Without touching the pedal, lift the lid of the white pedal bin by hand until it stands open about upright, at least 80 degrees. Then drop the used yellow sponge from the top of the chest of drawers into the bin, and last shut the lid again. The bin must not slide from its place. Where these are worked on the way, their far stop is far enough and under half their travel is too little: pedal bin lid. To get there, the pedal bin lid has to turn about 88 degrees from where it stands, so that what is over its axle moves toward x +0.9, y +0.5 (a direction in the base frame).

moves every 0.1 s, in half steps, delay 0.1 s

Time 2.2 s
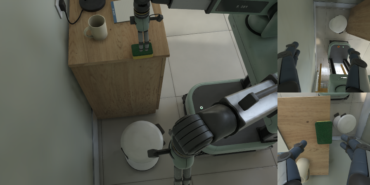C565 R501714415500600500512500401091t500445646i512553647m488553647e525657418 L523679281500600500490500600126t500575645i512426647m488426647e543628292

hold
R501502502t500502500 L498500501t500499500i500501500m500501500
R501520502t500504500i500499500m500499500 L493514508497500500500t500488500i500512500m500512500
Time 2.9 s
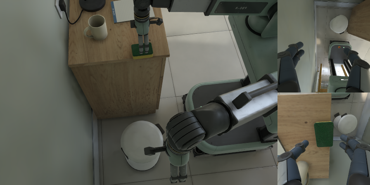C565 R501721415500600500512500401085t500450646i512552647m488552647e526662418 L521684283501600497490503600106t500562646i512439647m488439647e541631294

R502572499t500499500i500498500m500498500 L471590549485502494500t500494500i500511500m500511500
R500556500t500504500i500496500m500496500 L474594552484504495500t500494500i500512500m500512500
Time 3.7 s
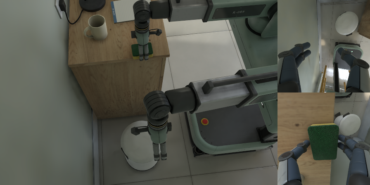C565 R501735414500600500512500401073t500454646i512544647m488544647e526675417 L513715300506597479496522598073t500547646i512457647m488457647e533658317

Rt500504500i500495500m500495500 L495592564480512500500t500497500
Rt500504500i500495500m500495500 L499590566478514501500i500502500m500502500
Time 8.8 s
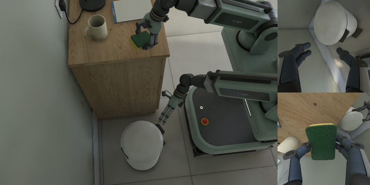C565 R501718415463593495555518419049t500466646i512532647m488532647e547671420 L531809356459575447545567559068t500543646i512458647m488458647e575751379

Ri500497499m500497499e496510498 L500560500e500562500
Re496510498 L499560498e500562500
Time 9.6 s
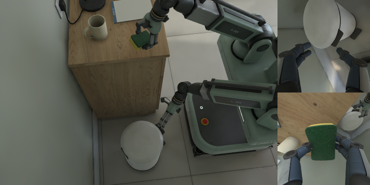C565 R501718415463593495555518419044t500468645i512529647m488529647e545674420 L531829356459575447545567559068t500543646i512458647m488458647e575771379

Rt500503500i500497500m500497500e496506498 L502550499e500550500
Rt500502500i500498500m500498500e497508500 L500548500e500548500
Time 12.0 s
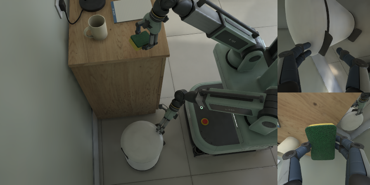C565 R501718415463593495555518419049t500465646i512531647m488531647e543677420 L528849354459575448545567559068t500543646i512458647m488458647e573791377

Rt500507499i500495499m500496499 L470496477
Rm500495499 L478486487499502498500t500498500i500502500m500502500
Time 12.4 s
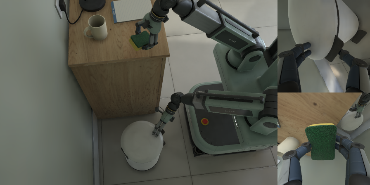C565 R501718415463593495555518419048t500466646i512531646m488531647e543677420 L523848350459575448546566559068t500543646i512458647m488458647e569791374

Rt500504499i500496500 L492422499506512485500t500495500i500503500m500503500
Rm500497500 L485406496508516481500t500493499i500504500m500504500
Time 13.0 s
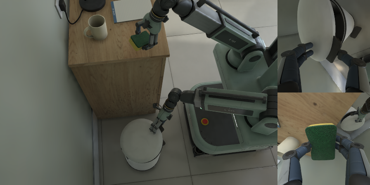C565 R501718415463593495555518419048t500466646i512531647m488531647e543677420 L520828349465583457561555557055t500536645i512464647m488464647e564771369

Rm500497499 L443384467518524487500t500498500i500501500m500501500
R500500487498500501500 L436392461517522490500t500498500
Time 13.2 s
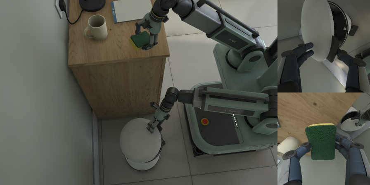C565 R501718415463593495555518419049t500465646i512531647m488531647e543677420 L516819348469587463568548556054t500536645i512465646m488465646e559762365

R498500464 L428398454520520490500t500491499i500507500m500507500
R496504431494500502500t500505499m500496499 L421408447522516489500i500507499m500507499
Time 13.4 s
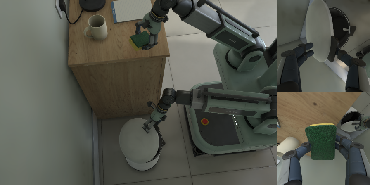C565 R501718414463593495555518419049t500465646i512531647m488531647e543677419 L511810345469590470573543553054t500536645i512465646m488465646e554753359

R490506400491498502500t500506499i500496499 L414414442525512486500t500491499i500507499m500507499
R490514380488498501500t500507499i500495499m500495499 L409424438526510485500t500502501i500499501m500499501
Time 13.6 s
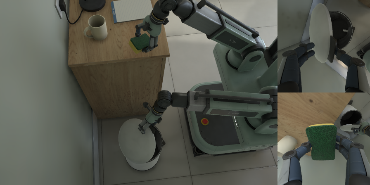C565 R501718410463593495555517418049t500465646i512531647m488531647e543677416 L505802341471593477577537552045t500531645i512469646m488469646e547746353

R489524368490498500500 L404432435526508488500t500505501i500497501m500497501
R491538367490498500500 L401442431527506492500t500506501
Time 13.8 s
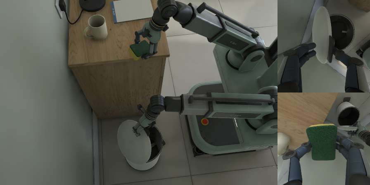C565 R500719401462592492555515418048t500465646i512531647m488531647e543678410 L498796336474595485580530552040t500529645i512471646m488471646e538740346

R492552372492498499500t500505499i500496499m500496499 L400450430527504500500
R493570380490498497500i500497500m500497500 L404460432524502505500t500501500
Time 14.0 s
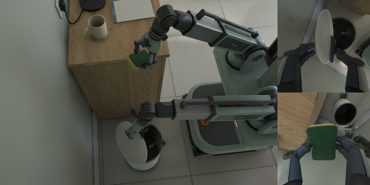C565 R499722390462592489556513418047t500466646i512530647m488531647e542680402 L490791331477597492582524553048t500534646i512469647m488469647e529735338

R496586391492498496500t500503500 L409470435522500509500
R498600404494498495500 L424478445518496511500t500499500
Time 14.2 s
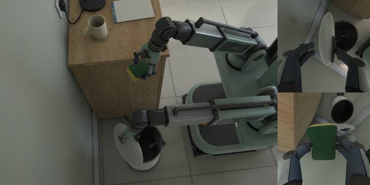C565 R499727379463592487556511418047t500466646i512530647m488531647e541684395 L482787326476597500582520554050t500536646i512469647m488469647e521731329

R499612418495500494500 L438486454514494512500t500498500
R500620433498500494500i500497499 L464496472510494510500
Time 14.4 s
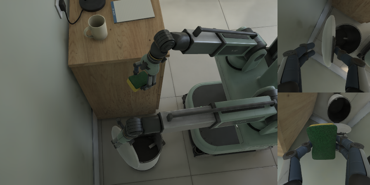C565 R498735371464592485557509418049t500465646i512531647m488531647e540691389 L475785321474596505581519555050t500536646i512468647m488468647e515730322

R501628444500500493500t500504499 L492508493t500498500
R503632450500498493500m500497499 L513518508
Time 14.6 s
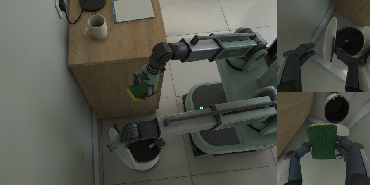C565 R498744365466593484557507418049t500465646i512531647m488531647e539699384 L470785318471595508580520557049t500535646i512468647m488468647e512730318

R504632455500498493500 L522530513
R503634458501498492500t500505499m500496499 L518528511
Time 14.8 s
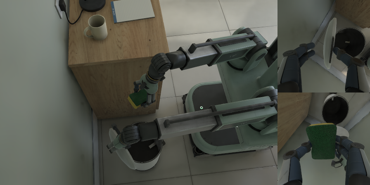C565 R498755360468593485557506418049t500465646i512531647m488531647e539707381 L471786318470595509579520558048t500534646i512468647m488468647e514731318

R503634458501500492500t500507499i500495499m500495499 L510520507
R503634458501500492500t500508498i500494499m500494499 L505508504
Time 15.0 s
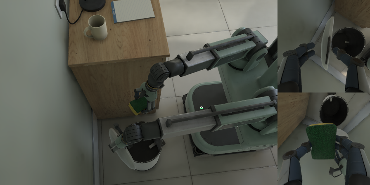C565 R499766357470594484557505418049t500465646i512531647m488531647e538716378 L473789319469595509579520558048t500534646i512468647m488468647e516734319

R505634459500500493500t500508499
R503634460500500493500t500506499
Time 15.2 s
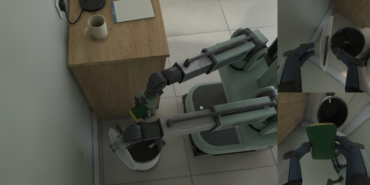C565 R499778353472595485558504418048t500466646i512531647m488531647e537725375 L473790319469595509579520558048t500534646i512468647m488468647e516735319

R504634462500500493500t500505500i500496500m500496500
R502634463501500494500t500503500
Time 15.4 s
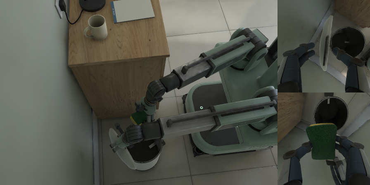C565 R499789350474596485558503418046t500467645i512530646m488530647e536734372 L473790319469595509579520558048t500534646i512468647m488468647e516735319

R502636466501500494500i500497500m500497500
R502636466t500503499
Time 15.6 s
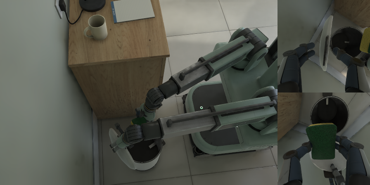C565 R500800347476596485558502418047t500467646i512530647m488531647e535743369 L473790319469595509579520558048t500534646i512468647m488468647e516735319

R503636468i500497499m500497499
R503632470499500498500
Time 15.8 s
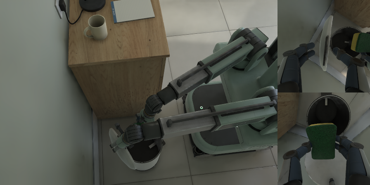C565 R500811344478596486558501418048t500466646i512531647m488531647e534752366 L473790319469595509579520558048t500534646i512468647m488468647e516735319

R504624475
R502608479
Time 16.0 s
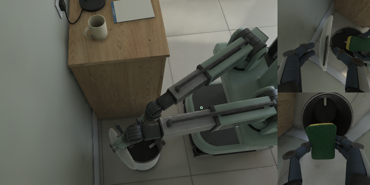C565 R500823341478597486558501418048t500465646i512531647m488531647e534761364 L473790319469595509579520558048t500534646i512468647m488468647e516735319

R502588483t500505499m500496499
R502562489t500506499i500495499m500495499
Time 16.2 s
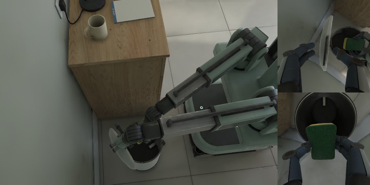C565 R500832339478597485558501418049t500465646i512531647m488531647e534769362 L473790319469595509579520558048t500534646i512468647m488468647e516735319

Rt500507499
R500512497
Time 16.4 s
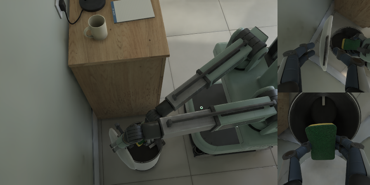C565 R500839338479597485558501418048t500466645i512531647m488531647e534775361 L473790319469595509579520558048t500534646i512468647m488468647e516735319

hold
Rt500505500i500496500m500496500
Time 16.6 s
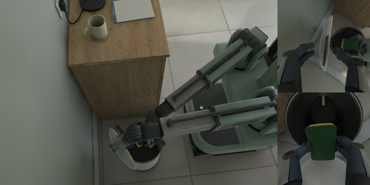C565 R500840338478597485558501418047t500466645i512530646m488531647e534776361 L473790319469595509579520558048t500534646i512468647m488468647e516735319

Rt500504500i500497500m500497500
R501498502t500503500
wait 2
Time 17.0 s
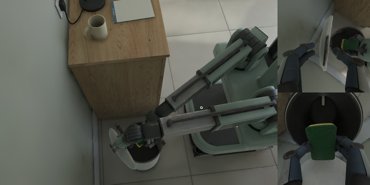C565 R500841338478597485558500418048t500466646i512531647m488531647e534776361 L473790319469595509579520558048t500534646i512468647m488468647e516735319

Rt500503499 L500496500
Ri500497499m500497499
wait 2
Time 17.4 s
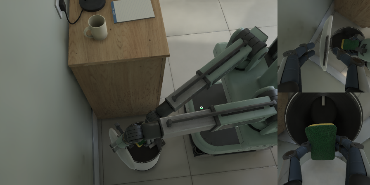C565 R500841338478597485558500418049t500465646i512531647m488531647e534776361 L473790319469595509579520558048t500534646i512468647m488468647e516735319

Rt500507499i500496499m500495499
Rt500509498i500494499m500494499
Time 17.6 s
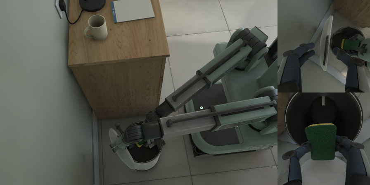C565 R500841338478597485558500418049t500465646i512531647m488531647e534776361 L473790319469595509579520558048t500534646i512468647m488468647e516734319

hold
Rt500503500i500499500m500499500
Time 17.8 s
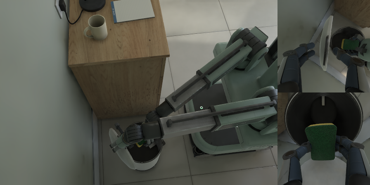C565 R500841338478597485558500418047t500467645i512530646m488530647e534776361 L473790319469595509579520558048t500534646i512468647m488468647e516734319

Rt500493500i500509500m500509500
Rt500486500i500515500m500515500
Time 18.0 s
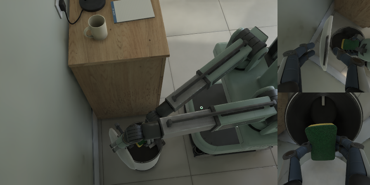C565 R500841338478597485558500418048t500466645i512531647m488531647e534776361 L473790319469595509579520558048t500534646i512468647m488468647e516734319

Rt500487500i500514500m500514500
Rt500490500i500510500m500510500
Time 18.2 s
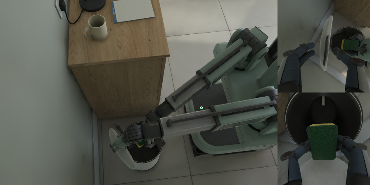C565 R500841338478597485558500418065t500458645i512540647m488540647e534776361 L473790319469595509579520558048t500534646i512468647m488468647e516734319

Rt500496500i500504500m500504500
Rt500499500
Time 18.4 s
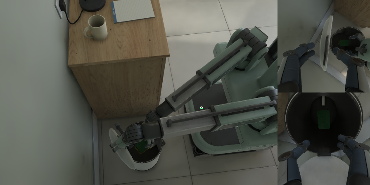C565 R500841338478597485558500418077t500452646i512546647m488546647e534776361 L473790319469595509579520558048t500534646i512468647m488468647e516734319

Rt500501500
hold
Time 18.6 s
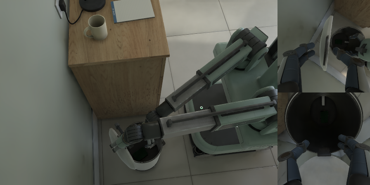C565 R500841338478597485558500418078t500452646i512546647m488547647e534776361 L473790319469595509579520558048t500534646i512468647m488468647e516734319

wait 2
R500460510
R499420518
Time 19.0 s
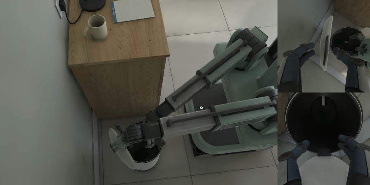C565 R500841338478597485558500418077t500452646i512546647m488547647e534776361 L473790319469595509579520558048t500534646i512468647m488468647e516734319

R497382530500498500500 L501498502
R498368534
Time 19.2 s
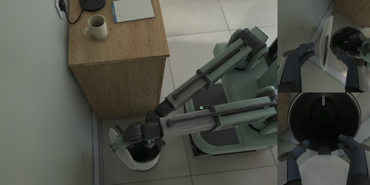C565 R500836339478597485558500418077t500452646i512546647m488547647e534772362 L473790319469595509579520558048t500534646i512468647m488468647e516734319

R497364540
R497364542503500500500
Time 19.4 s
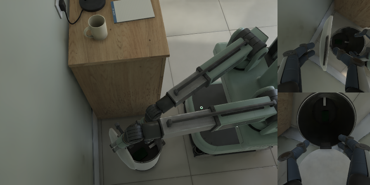C565 R500826342478596485558500419077t500452646i512546647m488547647e534764365 L473790319469595509579520558048t500534646i512468647m488468647e516735319

R496364545
R497366547
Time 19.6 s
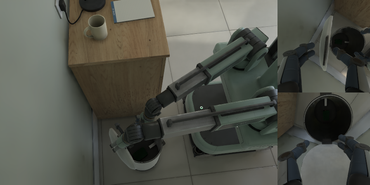C565 R500814345479597485558501419077t500452646i512546647m488547647e534754367 L473790319469595509579520558048t500534646i512468647m488468647e516735319

R497366550
R497368552503500500500
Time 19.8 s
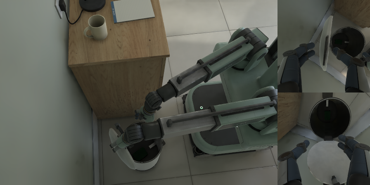C565 R499803349478597486558501419077t500452646i512546647m488547647e534745370 L473790319469595509579520558048t500534646i512468647m488468647e516735319

R497368552
R495368554504502502500
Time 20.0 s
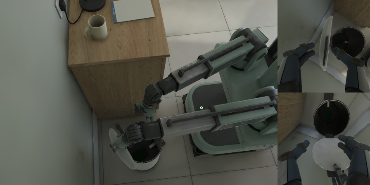C565 R499793353478597486558502419077t500452646i512546647m488547647e534736374 L473790319469595509579520558048t500534646i512468647m488468647e516735319

R493368555
R495370554
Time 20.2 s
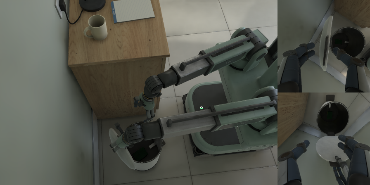C565 R499782357478597487558503419077t500452646i512546647m488547647e534728377 L473790319469595509579520558048t500534646i512468647m488468647e516735319

R495370556503500500500
R496370555 L501498502
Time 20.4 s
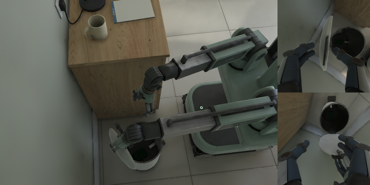C565 R498771362477597488558503418077t500452646i512546647m488547647e534719380 L473790319469595509579520558048t500534646i512468647m488468647e516735319

R495368556504500502500 L513496510496502498500
R495368554 L527496522492504493500
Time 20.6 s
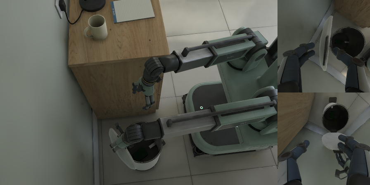C565 R498761366477597488558504419077t500452646i512546647m488547647e533710383 L473790319469595509579520558048t500534646i512468647m488468647e516735319

R495368554 L546502535488506491500
R495370554503500500500 L559510546484506489500
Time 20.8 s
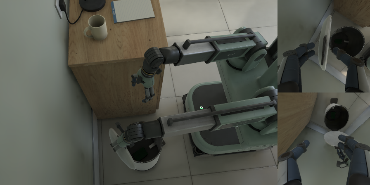C565 R498753370477597489558505419077t500452646i512546647m488547647e533701386 L474790320470595508579520558048t500534646i512468647m488468647e517734321

R495382551 L574522552480504490500
R498398544504500502500 L583530561477500492500
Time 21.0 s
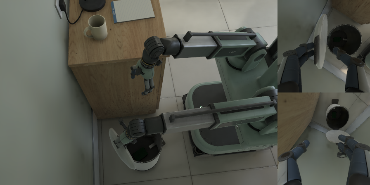C565 R497739375476597490558505419077t500452646i512546647m488547647e532692390 L479790324473596504581520555048t500534646i512468647m488468647e520734325

R499432528 L588538561475496496500
L589542563474494502500
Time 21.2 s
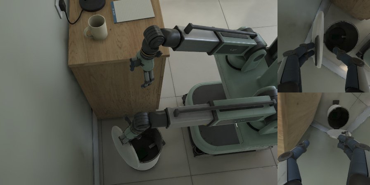C565 R497730379476597490558506419077t500452646i512546647m488547647e531684392 L486792328476597498582521553049t500534646i512468647m488467647e525736332

L590548560473492508500
L587556560472492513500
